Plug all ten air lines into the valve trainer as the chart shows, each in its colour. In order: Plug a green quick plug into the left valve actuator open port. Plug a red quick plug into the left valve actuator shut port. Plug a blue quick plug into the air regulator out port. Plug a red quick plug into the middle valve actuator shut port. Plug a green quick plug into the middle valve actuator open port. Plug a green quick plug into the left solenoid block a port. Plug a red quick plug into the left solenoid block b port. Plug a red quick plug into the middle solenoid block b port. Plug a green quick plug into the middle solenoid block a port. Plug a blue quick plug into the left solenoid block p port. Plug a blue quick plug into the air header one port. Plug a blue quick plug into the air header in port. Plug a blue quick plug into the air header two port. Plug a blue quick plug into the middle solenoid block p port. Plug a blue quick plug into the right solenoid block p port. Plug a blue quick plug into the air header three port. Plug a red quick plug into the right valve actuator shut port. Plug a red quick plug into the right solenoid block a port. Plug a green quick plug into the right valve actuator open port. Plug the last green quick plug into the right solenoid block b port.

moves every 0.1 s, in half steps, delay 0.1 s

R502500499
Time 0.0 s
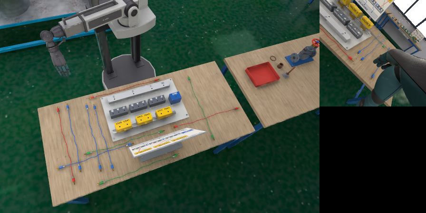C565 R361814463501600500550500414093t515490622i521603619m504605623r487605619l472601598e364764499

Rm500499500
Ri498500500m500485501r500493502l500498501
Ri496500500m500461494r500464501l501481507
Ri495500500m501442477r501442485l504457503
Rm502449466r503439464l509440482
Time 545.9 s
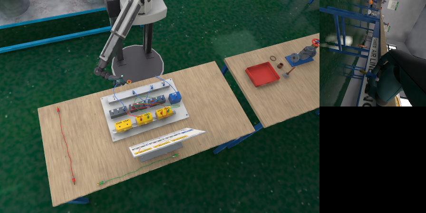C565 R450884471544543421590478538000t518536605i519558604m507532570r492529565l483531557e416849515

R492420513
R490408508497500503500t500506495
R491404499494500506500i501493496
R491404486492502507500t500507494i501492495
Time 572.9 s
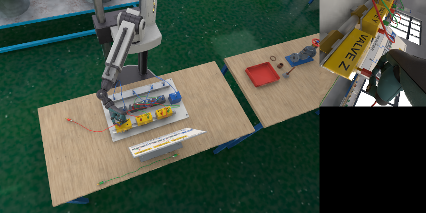C565 R458830366502534406600499501000t517538604i519557604m507533572r492529565l483531558e437802433

R501504497t501507496i501493496r500500498l501500500
Rt502508496i501492496
Rt502509495i502491495m500500499
R499508498
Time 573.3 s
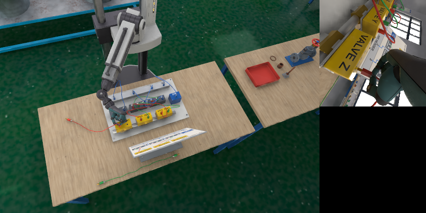C565 R458830366502534406600499501000t517539603i520556603m507533571r492529564l483531557e437802433

R499514498
R499514496
R499516496
R499520496
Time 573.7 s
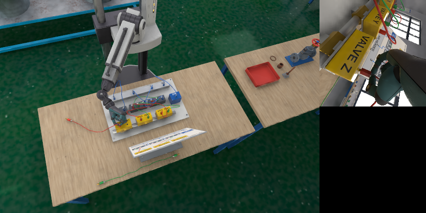C565 R458832366502534406600499501000t518539603i522556604m507533570r492529564l483531557e438804433

R497522497
hold
hold
R497508497
R497502499
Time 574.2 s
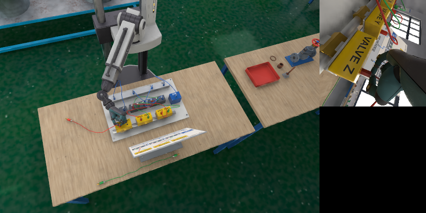C565 R458833366502534406600498501000t517539603i522556604m507533570r492529564l483531557e437804432

R497500499
R499498496
hold
R499498498
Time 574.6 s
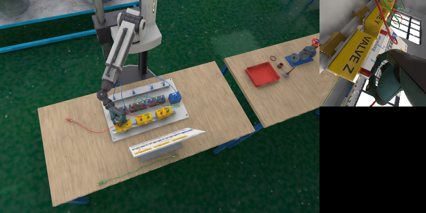C565 R458832365502534406600499501000t518539604i523557604m507533570r492529564l483531557e437804433

hold
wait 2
Rt500505497i498494496m500500504r500500502l500500502
Rt500498500i497501498m500502509r499501507l500501509
Rt499493500i497507500m499502513r499500509l500501509
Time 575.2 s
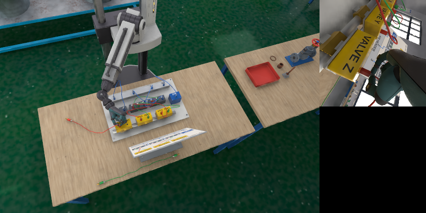C565 R458832365502534406600499501000t519538604i521557604m507533574r492529567l482531560e437804433

Rt499492500i498508501m499502511r499502510l500501510
Rt499494501i498507502m499502508
Ri499503501m500502504r500501503
Ri499500500r500501501l500501502
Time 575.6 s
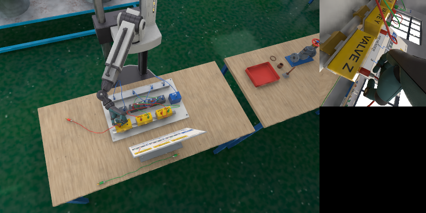C565 R458832365502534406600499501005t518531604i518565605m506536586r491531578l482532569e437804433

R500502500l500501502
R500498506
R499494515t500501499
R501488525
R501484533
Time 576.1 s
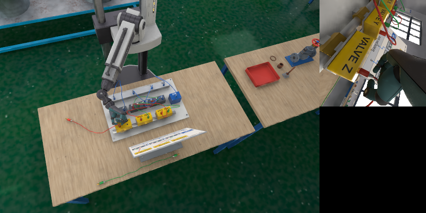C565 R458831368502534406600499501005t518531604i518565605m506536587r491532578l482532570e437802436

R500474536
R500470534
R499478522
hold
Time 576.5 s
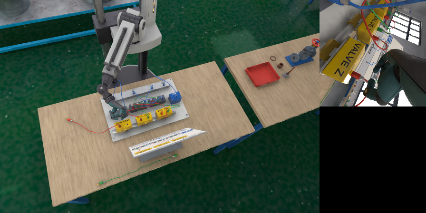C565 R458826375501534406600499501004t518531604i518565605m506536587r491532578l482532570e438798443

hold
hold
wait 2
B499497500
B498492500
